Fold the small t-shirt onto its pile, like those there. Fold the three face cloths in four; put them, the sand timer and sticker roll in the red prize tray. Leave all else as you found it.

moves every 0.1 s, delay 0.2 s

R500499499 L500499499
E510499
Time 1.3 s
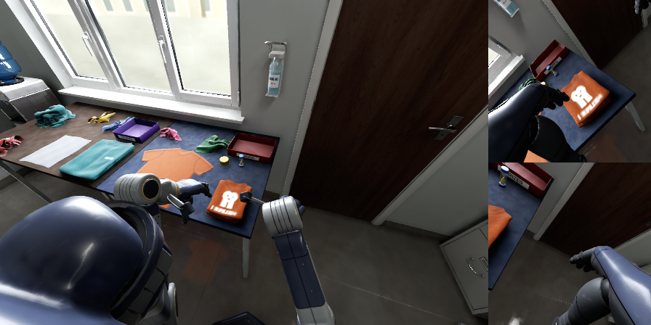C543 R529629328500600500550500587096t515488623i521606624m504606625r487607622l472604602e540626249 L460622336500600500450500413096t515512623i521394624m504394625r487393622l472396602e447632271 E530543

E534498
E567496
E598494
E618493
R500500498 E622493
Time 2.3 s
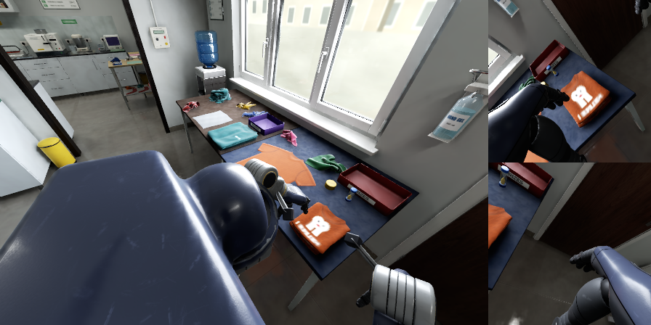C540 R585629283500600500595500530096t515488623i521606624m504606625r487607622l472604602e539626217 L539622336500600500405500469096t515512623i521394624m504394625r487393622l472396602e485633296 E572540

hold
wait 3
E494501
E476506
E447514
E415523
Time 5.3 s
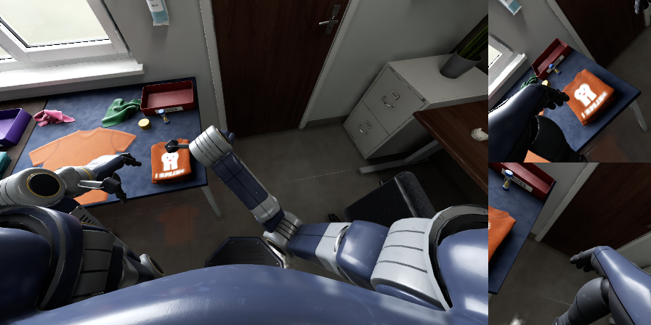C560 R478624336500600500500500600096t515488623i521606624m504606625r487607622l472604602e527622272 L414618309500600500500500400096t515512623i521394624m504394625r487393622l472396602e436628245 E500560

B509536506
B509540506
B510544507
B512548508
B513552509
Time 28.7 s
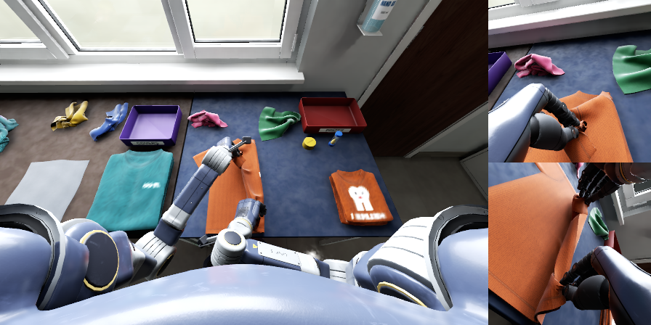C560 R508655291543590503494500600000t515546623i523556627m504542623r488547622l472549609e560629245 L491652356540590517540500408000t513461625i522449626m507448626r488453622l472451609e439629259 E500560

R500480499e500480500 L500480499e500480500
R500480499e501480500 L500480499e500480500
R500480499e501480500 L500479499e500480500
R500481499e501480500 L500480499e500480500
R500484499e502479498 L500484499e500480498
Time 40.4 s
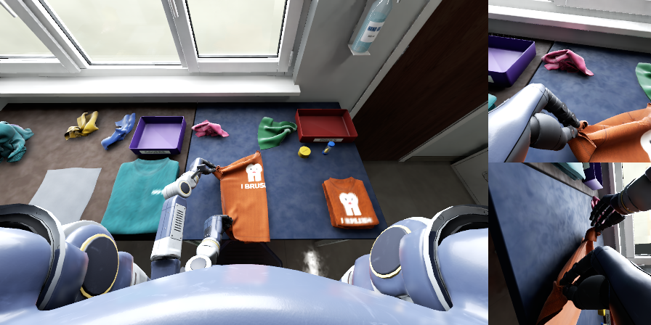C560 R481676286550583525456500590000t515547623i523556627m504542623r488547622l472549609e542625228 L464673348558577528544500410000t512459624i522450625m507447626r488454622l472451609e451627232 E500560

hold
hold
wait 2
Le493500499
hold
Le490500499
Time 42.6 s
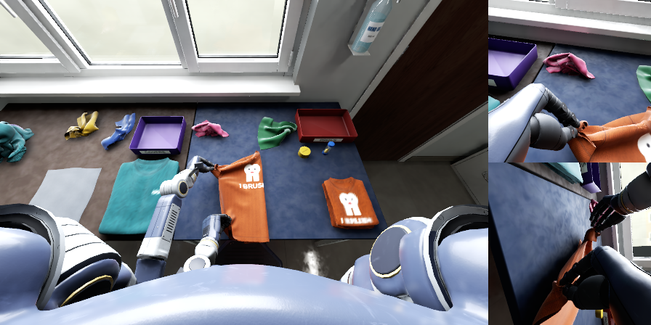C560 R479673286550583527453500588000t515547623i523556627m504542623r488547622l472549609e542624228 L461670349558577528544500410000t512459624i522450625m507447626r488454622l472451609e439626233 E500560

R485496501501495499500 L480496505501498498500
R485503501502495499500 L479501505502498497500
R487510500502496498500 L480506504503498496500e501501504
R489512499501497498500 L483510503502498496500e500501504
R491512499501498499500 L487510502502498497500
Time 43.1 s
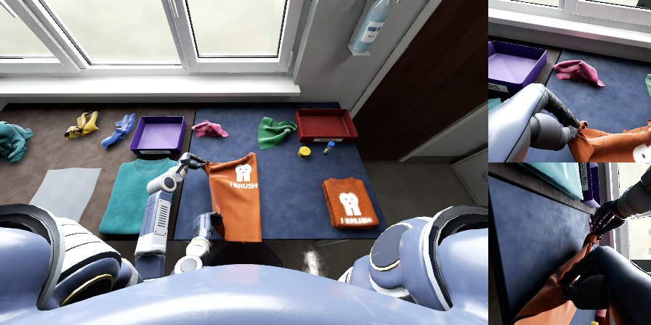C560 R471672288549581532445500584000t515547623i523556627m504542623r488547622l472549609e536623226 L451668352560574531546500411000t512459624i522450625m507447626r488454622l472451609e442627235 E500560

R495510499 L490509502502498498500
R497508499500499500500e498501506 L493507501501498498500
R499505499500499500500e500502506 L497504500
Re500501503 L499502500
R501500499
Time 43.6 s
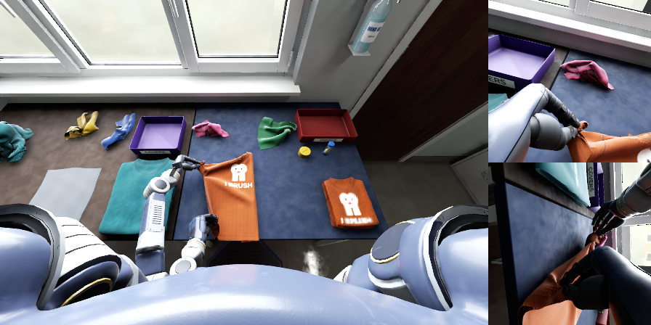C560 R467678288550579535443500582000t515547623i523556627m504542623r488547622l472549609e532622226 L445673353563569535549500413000t512459624i522450625m507447626r488454622l472451609e443628237 E500560

hold
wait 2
Le496500499
Le492500498
Le490499498
Le488498498
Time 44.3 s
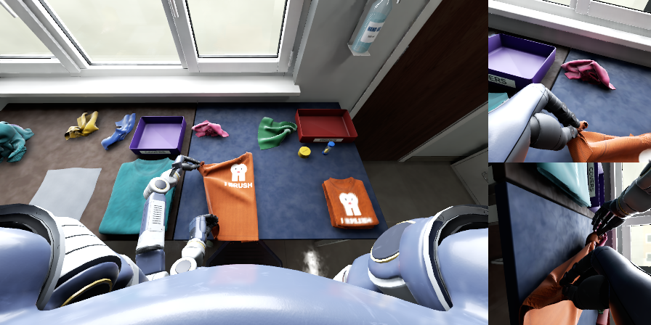C560 R467678287550580535443500582000t515547623i523556627m504542623r488547622l472549609e532622227 L445673354563570535549500413000t512459624i522450625m507447627r488454622l472451609e442628237 E500560

Le487498498
Le486498498
Le484497498
R499502499 L499502500e485497500
R495508499 L493509501
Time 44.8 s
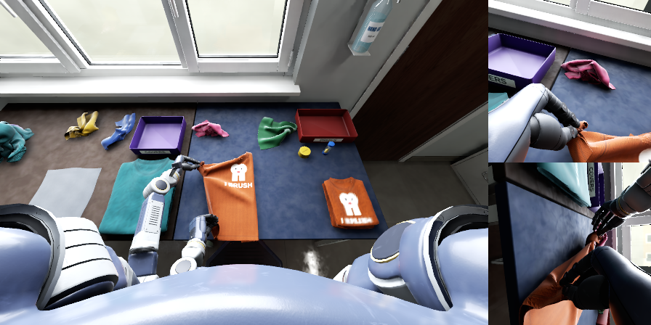C560 R468678288550579535443500582000t515547623i523556627m504542623r488547622l472549609e532622227 L445673354563570535549500413000t512459624i522450625m507447627r488454622l472451609e436627236 E500560

R492512499e489499506 L489515502
R490514499e489499509 L488516504
R493512500 L490514503
R497506499 L495508501
hold
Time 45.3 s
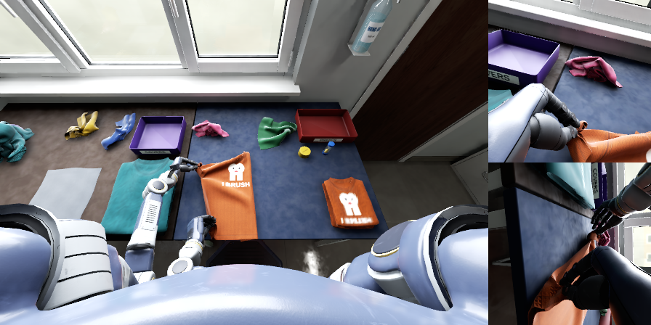C560 R464683288550579535443500582000t515547623i523556627m504542623r488547622l472549609e528622229 L441679355563569535549500413000t512459624i522450625m507447627r488454622l472451609e434627239 E500560

hold
R501500499
hold
Rt506532480i496474488m501496497r500503500l500502501 Lt509462478i497521489m498513493r500497500l500498501
Rt503511493i498492496m500509502r500508500l498510502 Lt506483492i499505497m498501497r500492500l498490502
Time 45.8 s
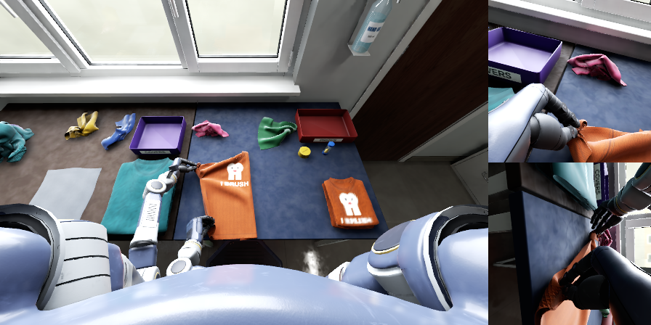C560 R463684288550579535443500582000t515547623i523556627m504542623r488547622l472549609e527621230 L439681355563570535549500413000t512459624i522450625m507447627r488454622l472451609e435627240 E500560

Rt501485501i498511499m499523502r499518501l499520501 Lt504509499i500485500m499487499r499482501l499479501
Rt500473502i498512498m500527502r500519500l501523500 Lt505519501i499480501m501481500r500480500l501477500
Rt500469503i498514498m499525503l502515499 Lt505523501i499479500m501483499r500486500l502485499
Rt500481502m501513501r501509499l501508499 Lt502516501r501491499l501493499
Rt500495500m501506500r500506500l501503499 Lt500505500i500495499m500498499r500494500l501498499
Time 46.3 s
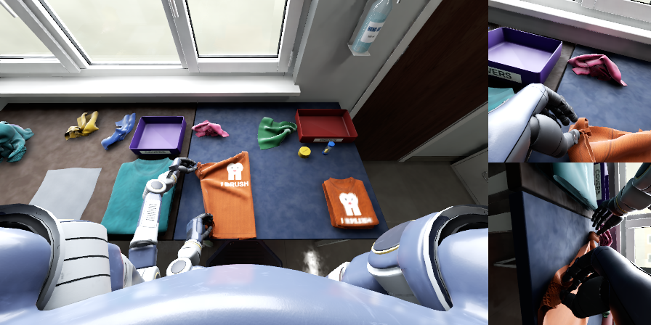C560 R463684287550580535443500582019t515532624i521566626m504565625r487565622l471570610e527621229 L439681355563570535549500413020t515469624i521436626m504433626r487435622l471430610e435627240 E500560

Ri500502500m501503500r500504500
Li500501500r500498500
Rt500501500i500499500
Rt500502500i500501500r500498500l500497500
Rt500507499i500498500m500499500r500497500l500496500
Rt501512498i500495499m500497499
Rt501513497i500493499m500496499
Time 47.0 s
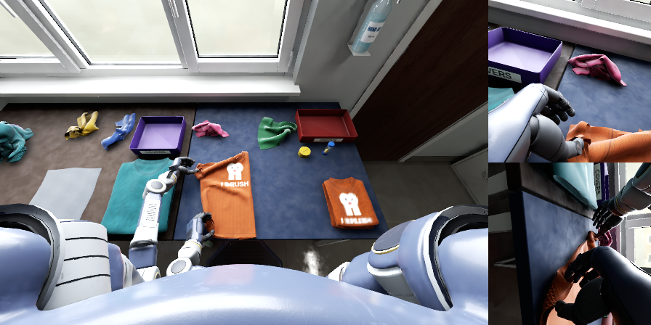C560 R463684287550579535443500582037t515522624i521574625m504574625r488571622l473573609e527621229 L439681355563570535549500413035t515479624i521428625m504428625r488428622l473426609e435627240 E500560

Rt500508498i500495499r500498500l500498500
Rt500501500i500498500r500497500l500498500
Rm500499500l500497500 Lt500503500i500497500m500497500r500497500l500496500
R499495499t500495502i500501501m500501501r500501500l500500501 L499495500500501502500t500505500i500495500m500495500r500494500l500494500
R498490499499499501500t499489502i500505501m500505501r500506500l500506501 L497490500499502503500i500495500r500495500
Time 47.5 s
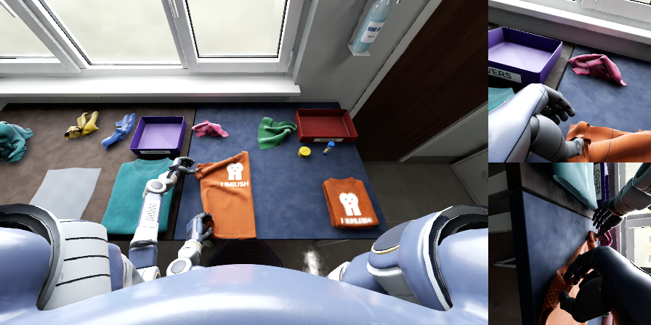C560 R463684287550580535443500582020t516534622i521569624m504569624r488567622l473569609e527621229 L439681355563570535549500413035t515479624i521428625m504428625r488428622l473426609e435627240 E500560

R496484499498497502500t499485502i500508501m500507501r500510500l500510500 L495485499498503505500
R495480500498496503500t499487501i500507500m500507500r500509500l500509499 L493482500497504507500e494500501
R498479500496495505500t500492500i500505500m500505500 L495480500497506508500
R502481500494493506500i500503500m500503500 L497480500497508509500
R503482500493492506500l500501500 L499481499498510510500
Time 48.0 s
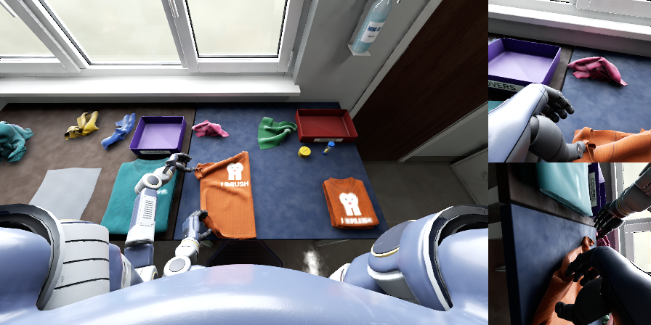C560 R461677287545582534439500579043t515519625i521576625m504577625r488576622l472578609e528621228 L436674355558576529544501410045t515483624i521423625m504423625r488422622l473420609e434627241 E500560

R504483500493492506500m500499500 L500481499499510510500
R505485500493492506500i500499500m500499500 L499482499499510509500
R506486500493492506500 L500483498498510509500
R508487500492492506500e522507519 L501484497498510509500
R510488500492492506500 L501486497499510510500
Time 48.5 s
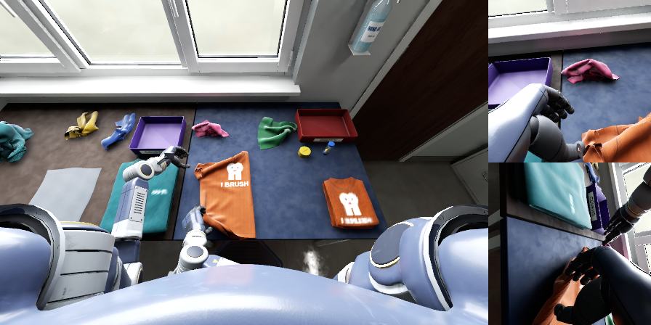C560 R462668288530591529427502569046t515517624i521578626m504578625r488578622l472580609e539625231 L435665355548586516526503404045t515483624i521423625m504423625r488422622l473420609e425625243 E500560

R513490500493492506500 L501487496499510510500
R515492500493492506500 L502488495498510509500
R516492501493492506500 L502490495498510509500
R518493501492492506500 L502492495498510509500
R520496500493493505500 L502494495499509508500
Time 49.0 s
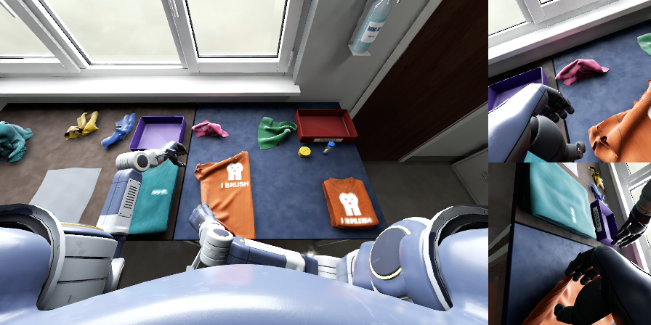C560 R467663288515597519417502556046t515517624i521578626m504577625r488578622l472580609e555629247 L434658352533594505507503400045t515483624i521423625m504423625r488422622l473420609e414621246 E500560

R520498500494494504500 L502496495499508507500
R516499498495496503500 L501497495499506505500
R513500498496497502500 L501498496499504504500
R508500499 L501499497
L501499499500501501500
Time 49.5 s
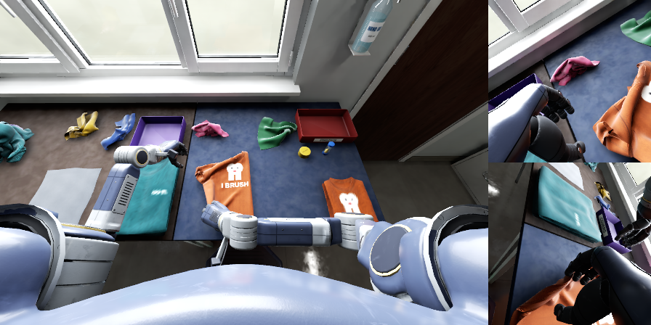C560 R476661287506599510411500546046t515517624i521578626m504577625r488578622l472580609e573622274 L434656350521598499492500400045t515483624i521423625m504423625r488422622l473420609e407618248 E500560

hold
R500500499500500501500
hold
R501500499500500500500
hold
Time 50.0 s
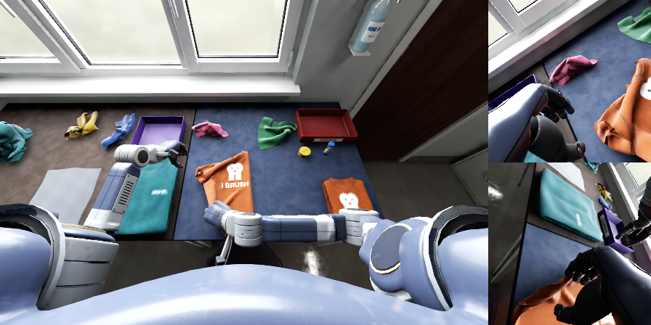C560 R477661287504600509411500545046t515517624i521578626m504577625r488578622l472580609e576621276 L434656350519598498490500400045t515483624i521423625m504423625r488422622l473420609e406617249 E500560

R500500499
R498501499
R495503498
R491505498499500501500
R489507497
R486510497499500501500
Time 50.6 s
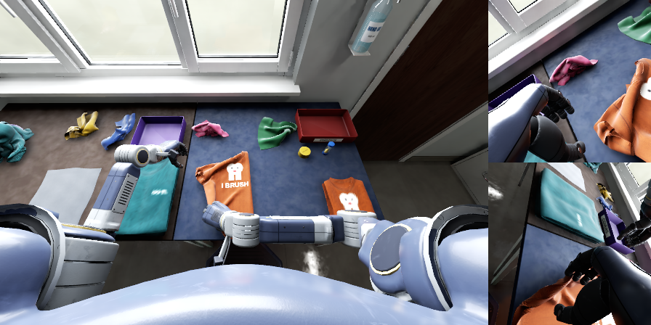C560 R475662287505600508411500545046t515517624i521578626m504577625r488578622l472580609e575621275 L434656350519598498491500400045t515483624i521423625m504423625r488422622l473420609e406617249 E500560

R484513496499500501500
R485514496498500501500
R486514495
R486515495498500501500e487507481
R487517495498500502500e488506481
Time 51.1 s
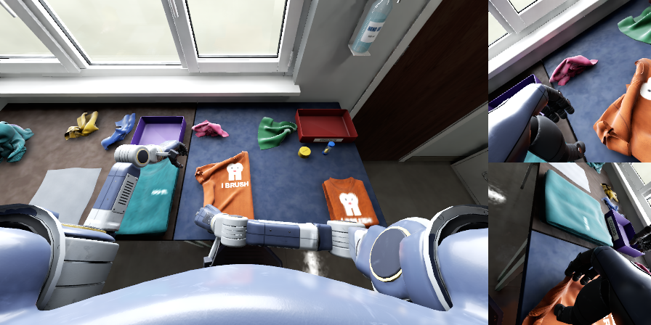C560 R467669286503600505411501545046t515517624i521578626m504577625r488578622l472580609e568625269 L434656350519598498491500400045t515483624i521423625m504423625r488422622l473420609e406617249 E500560

R489518496498500502500
R491517496
R493515496499500501500
R495513496499500501500
R496510497499500501500
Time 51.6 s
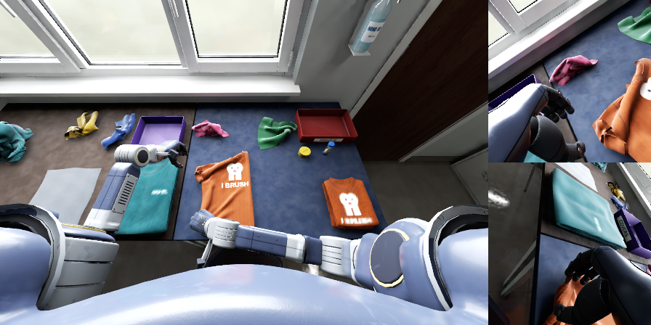C560 R460679283502600501411501545046t515517624i521578626m504577625r488578622l472580609e561628259 L434656350519598498491500400045t515483624i521423625m504423625r488422622l473420609e406617249 E500560

R497507498
hold
hold
hold
hold
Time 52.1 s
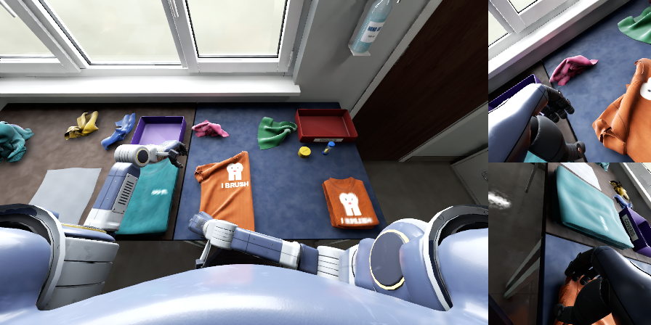C560 R459683282501600500411501545046t515517624i521578626m504577625r488578622l472580609e558629252 L434656350519598498491500400045t515483624i521423625m504423625r488422622l473420609e406617249 E500560

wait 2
Rt500497501i499503501m500497499
Rt500489501i498512501m500483489r500489496l501495500
Rt500480501i496521500m501469470r501472480l504476494
Rt500476498i495523497m502471460r502463456l507460473
Rt500481497i496516497m502485465r502475452l505466457
Rm501496478r501491465l502483460
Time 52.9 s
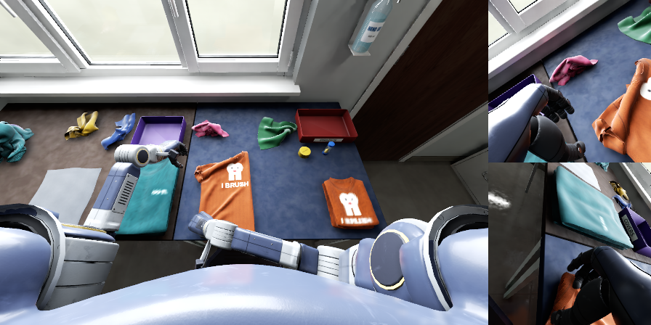C560 R459683282501600500411501545056t515502626i519594627m505553606r488557610l475565607e558629252 L434656350519598498491500400045t515483624i521423625m504423625r488422622l473420609e406617249 E500560

Rl500497478
Rm500499495l500500494
Rl501500498
Rt500508502i499497501l501501497
R502497499499499501500t500517502i499489502
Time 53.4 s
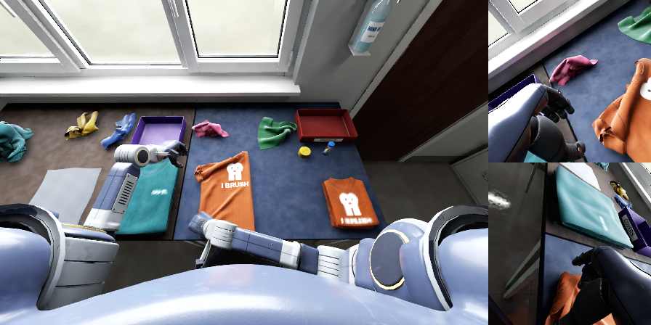C560 R459683282501600500411501545072t515488623i515605624m506544575r490540567l478538563e558629252 L434656350519598498491500400045t515483624i521423625m504423625r488422622l473420609e406617249 E500560

R504494500498497501500i499488501
R506491501497495502500t500512500i500487500
R508489500496494502500t500509499i500490499
R511489500495493502500t500510500i500488500
R512490499494491502500t500504500i500496501
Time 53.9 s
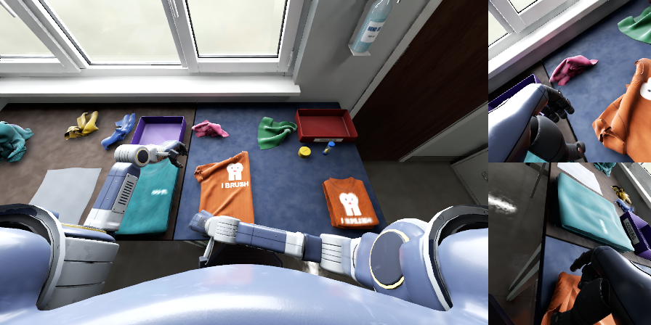C560 R460680283499600497408500540046t515505625i515590625m506543575r490540567l479539560e561628260 L434656350519598498491500400045t515483624i521423625m504423625r488422622l473420609e406617249 E500560

R512494500493491502500t501517498i502483499m500500498r500500498l500500498
R512498500492491502500t500503500i500495500m500500499r500500499l500500499
R512500501492491502500t500502500i500496500
R512500502492492502500m500500501r500500501
R512500502492492502500t500499500i500501500
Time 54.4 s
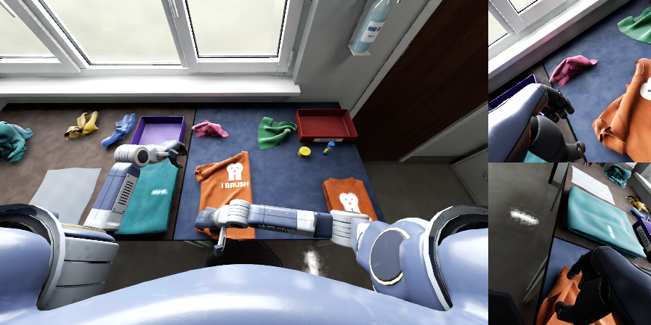C560 R466677283497599484403501524025t515519624i515575625m506543573r490540565l478539559e570623275 L434656350519598498491500400045t515483624i521423625m504423625r488422622l473420609e406617249 E500560

R512500502492492502500
R511500502492493501500
R509500502493494501500e504489516
R507499501495495501500
R505499500497497501500
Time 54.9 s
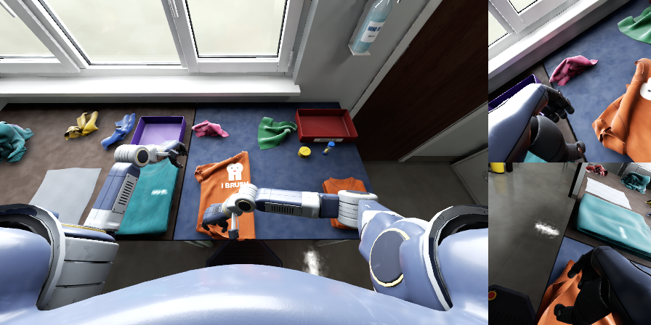C560 R472677283497595470401500510029t515517624i515577625m506543574r490540566l478539559e575616287 L434656350519598498491500400045t515483624i521423625m504423625r488422622l473420609e406617249 E500560

R503499500
hold
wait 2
Lt500503501i500496501m500503499
Lt500511502i498487502m500516490r500511496l500505500
Lt500520500i496479500m501530471r501531479l503524494
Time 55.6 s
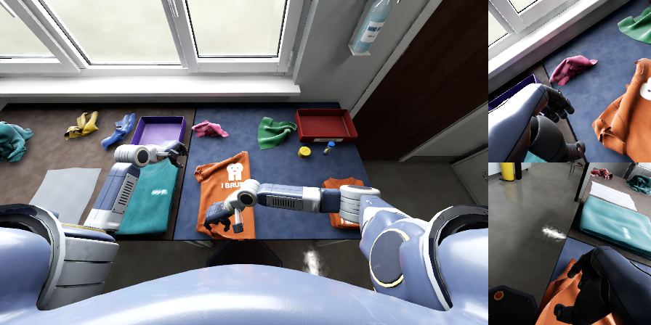C560 R473676284497594466400500506029t515517624i515577625m506543574r490540566l478539559e576614290 L434656350519598498491500400045t515484624i521423625m504423625r488422622l473420609e406617249 E500560

Lt500524498i495478497m502529460r502536459l507540473
Lt500519497i496484496m502515465r502524454l506534457
Li498491498m501505480r502509469l503517459
Lm501502492l501503478
Lm500501494r500500497
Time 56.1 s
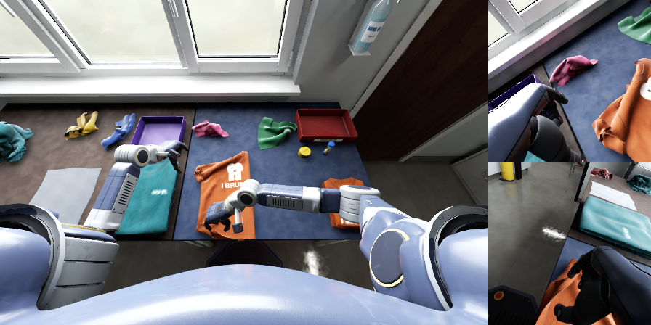C560 R473676284497594466400500506029t515517624i515577625m506543574r490540566l478539559e576614290 L434656350519598498491500400069t515510623i516396624m506455582r490460577l479461575e406617249 E500560

Lr500499495l500499497
Lr500500498l500500498
L501500498r500500498
L501503495500501500500r500500498l500500499
L503506493499502501500r500500498
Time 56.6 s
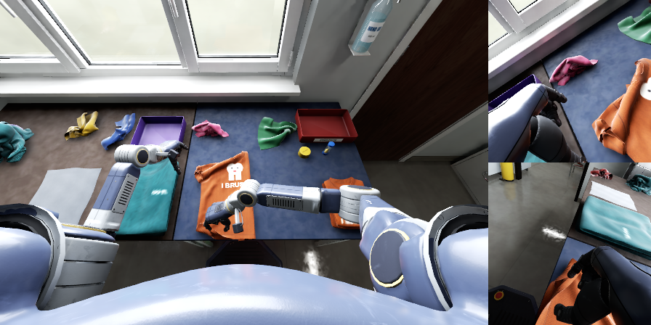C560 R473676284497594466400500506029t515517624i515577625m506543574r490540566l478539559e576614290 L434656350519598498491500400072t515512623i515394624m506456574r490460568l479461561e406617249 E500560

L504508490498503501500
L505511487498504501500
L507514484498504502500
L510515482497505502500e508504491
L512516480496507502500e509505491
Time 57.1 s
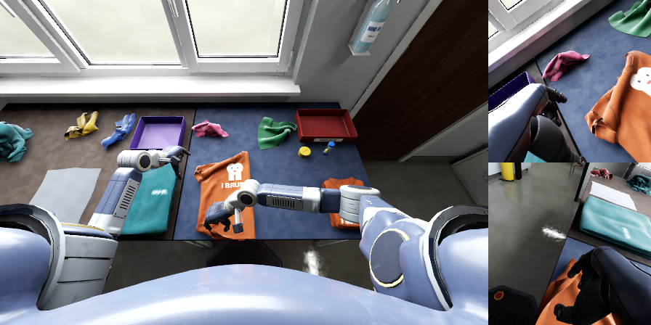C560 R473676284497594466400500506029t515517624i515577625m506543574r490540566l478539559e576614290 L436661345518598495485497401072t515512623i515394624m506456574r490460566l479461560e407618246 E500560

L514518478496508502500e509504489
L517518476497508501500e511504487
L519517475497509501500e512504487
L523516475497510500500e514505488
L527515476498511499500e516505489
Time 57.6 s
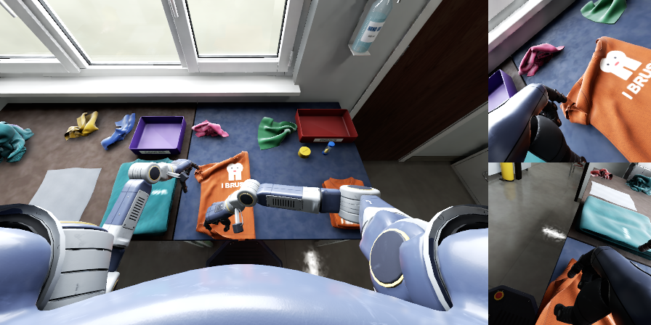C560 R473676284497594466400500506029t515517624i515577625m506543574r490540566l478539559e576614290 L443671333513598487473491404072t515512623i515394624m506456574r490460566l479461560e412620240 E500560

L530513478499512499500e519506490
L532510481500512499500e521506491
L535506484502513498500e522506493
L537502487503514497500e523506495
L538499491505514497500e524506497
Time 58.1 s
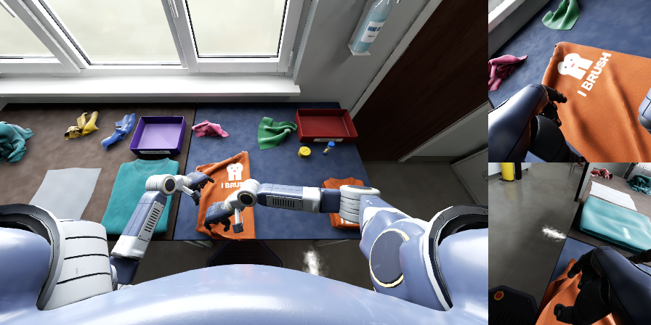C560 R473676284497594466400500506029t515517624i515577625m506543574r490540566l478539559e576614290 L459678321511598483452490413072t515512623i515394624m506456574r490460566l479461560e422623233 E500560

L538495496506514497500e524506500
L537491502508514498500e523506504
L535489507509513498500e522506506
R500500499 L531487511510512497500e521505508
L526486514510511498500e519505510
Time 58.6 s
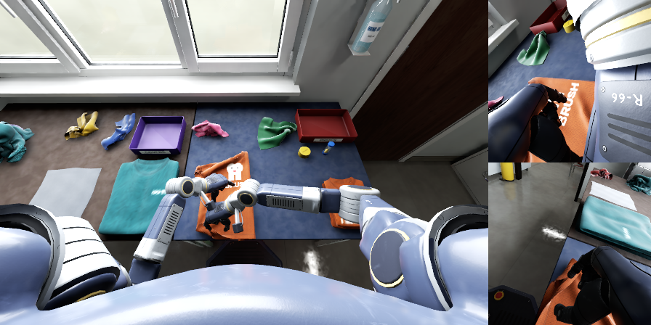C560 R473676284497594466400500506029t515517624i515577625m506543574r490540566l478539559e576614290 L479676320512599492430502428072t515512623i515394624m506456574r490460566l479461560e434626232 E500560

L521486518510509498500e517504513
L516487521510507498500e514504514
L510487523511507499500e511503515
L505488524511506501500e508503517
L501489524510505501500e505502517
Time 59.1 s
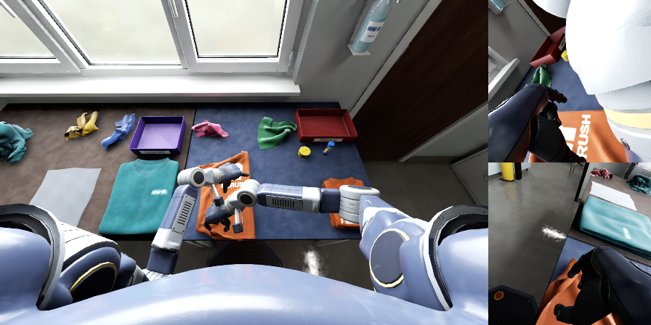C560 R473676284497594466400499506029t515517624i515577625m506543574r490540566l478539559e576614290 L491669331515599508419517444072t515512623i515394624m506456574r490460566l479461560e443628239 E500560

L497490524510505502500
L493491524510505503500
L489492523509505504500e496500517
L486493521509505505500e493500516
L481496521509504507500e491500515
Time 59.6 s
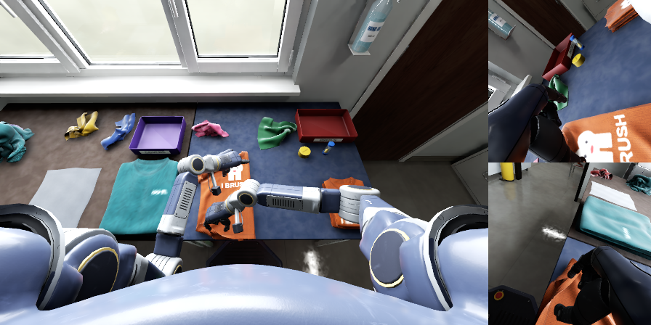C560 R473676284497594466400499506029t515517624i515577625m506543574r490540566l478539559e576614290 L490664345513596525413523456072t515512623i515394624m506456574r490460566l479461560e446629248 E500560

L480497518508504507500e490500513
L479499515507504507500e489499511
L478500513506503507500e488498510
L478501510505503507500e488498508
L478503508504503507500e488498507
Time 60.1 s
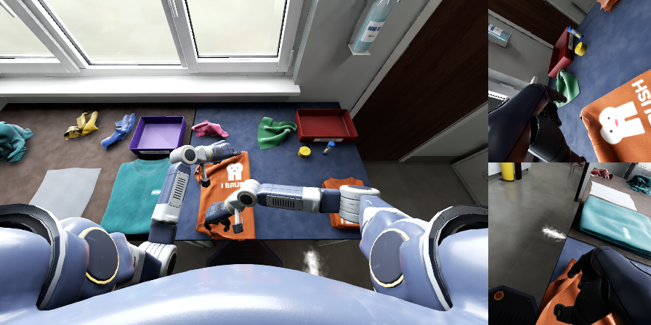C560 R473676284497594466400499506029t515517624i515577625m506543574r490540566l478539559e576614290 L479662356503592538407517467072t515512623i515394624m506456574r490460566l479461560e441629255 E500560

L479504506503503507500e488498506
L479504505503502506500e488498504
L481504503502502506500e489498503
L483504501502502505500e490498502
L485503500501502505500e491498501
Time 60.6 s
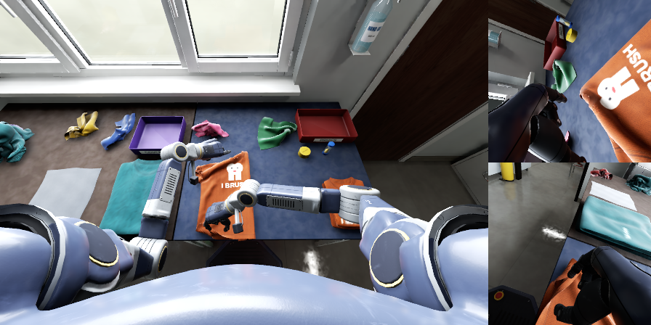C560 R473676284497594466400499506029t515517624i515577625m506543574r490540566l478539559e576614290 L467664360494589544404507472072t515512623i515394624m506456574r490460566l479461560e435628258 E500560

L487503500501501504500e492498502
L490503500501501503500e494499501
L493502499e495499501
L496501499500500501500
L498500499500500501500
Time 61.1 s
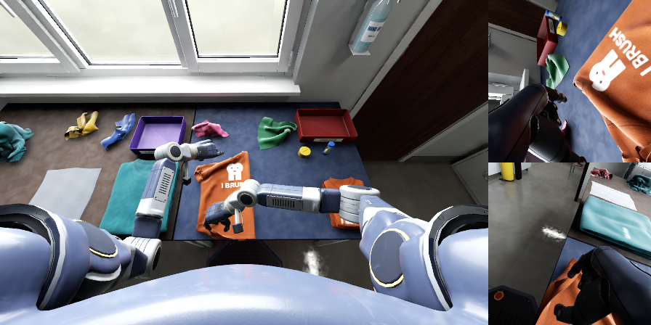C560 R473676284497594466400499506029t515517624i515577625m506543574r490540566l478539559e576614290 L459666361489588547403501475072t515512623i515394624m506456574r490460566l479461560e431627258 E500560

L500499499
hold
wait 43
Rt500501500i500499500 Lt500497501i500504501
R499500501t500505500i500495500 L500502499t500486502i500514502
R497500504500502500500 L500505499t500483501i500517501
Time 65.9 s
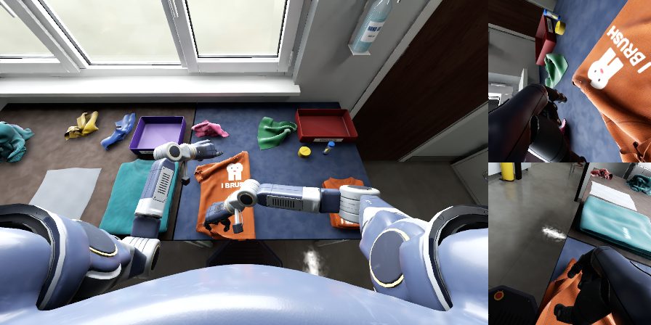C560 R473676284497594466400499506028t515517624i515577625m506543574r490540566l478539559e576614290 L459666361488588546403500475072t515512623i515394624m506456574r490460566l479461560e430627258 E500560

R495500506500504500500t500505500i500495500 L501507499i500514500
R493500507500505500500t500504500i500496500 L501509498t500490500i500512500
R492501509500506500500t500504499i500495499 L500513498t500487500i500513500
R491503512500507500500t501516496i502483496m500500498r500501498l501501498 L500516498t500485500i500513500
R491503511500507500500t500503499i500496499m500501500r501500500l501500500 L500516498i500511500
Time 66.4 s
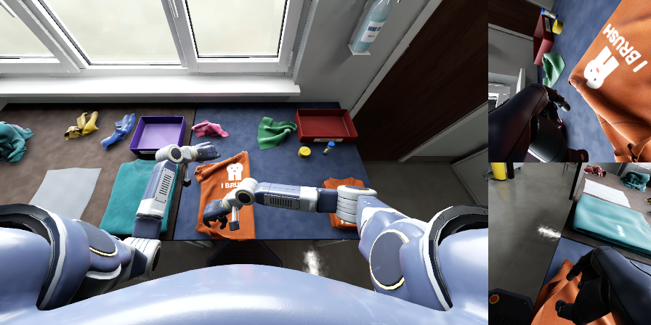C560 R471677287495594466401500512019t515523624i515571625m506543574r490540566l478539559e574614290 L459670361488588546403500475042t515494624i515416625m506456574r490460566l479461560e431627258 E500560

R492504510500507500500t501511498i501489498m500500498r500500498l500500499 L500516498t500492500i500505500
R493505509500507500500t499492502i498509502m500500501r500500501l500500502 L501516499t500499500i500503500
R494506508500507500500i499507502l500500501 L501516498t500498500
R494508507501506500500t499492502 L500515498i500503500
R494512507501504500500 L500515499t501490498i501511498m500500498r500499498l500499498
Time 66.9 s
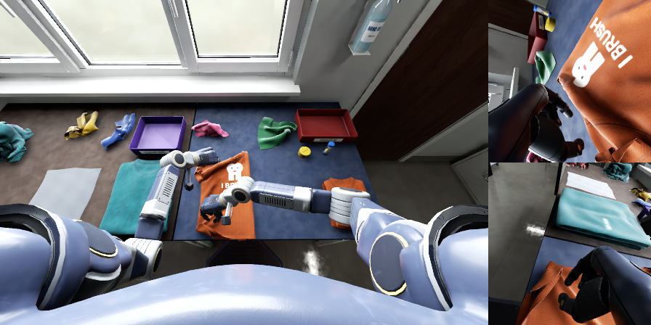C560 R466679293491594466403500525008t515530623i516563624m506543573r490540565l479539559e570616289 L459680360488588546403500475022t515480624i516428625m506457574r490460566l479461560e432627257 E500560

R496513505 L500514499t500496499i500503499m501500500r500499500l500499500
R498513503e494499504 L500511499t500501500i499498500m500500501
R499510502 L500508498r500500501l500500501
R499507501 L500505499i499496501
L501503499
